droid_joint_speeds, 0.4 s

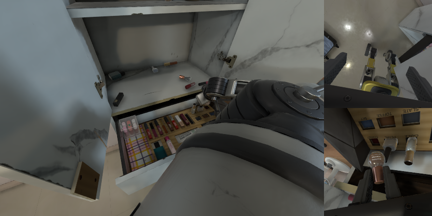R joints 101 131 -120 139 -153 77 47, 202 -549 938, 23 -62 -75, 52 73 -44, 20. L joints 138 36 -101 89 -50 108 -119, 385 165 1270, 0 -2 -100, 9 -100 2, 110. Torso joints 438. Base. Head -50 45. Camera 92 -62 1313, 45 -54 -71, -77 -64 0

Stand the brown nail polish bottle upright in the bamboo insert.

[-0.66, 0.35, 0.01, -0.46, 0.69, -1.96, -0.37, 0.88, 0.00, 0.01, 0.00, 0.02, 0.00, -0.01, 0.00, 0.00, 0.004, 0.000, 0.000, 0.000, 0.00, 0.00]
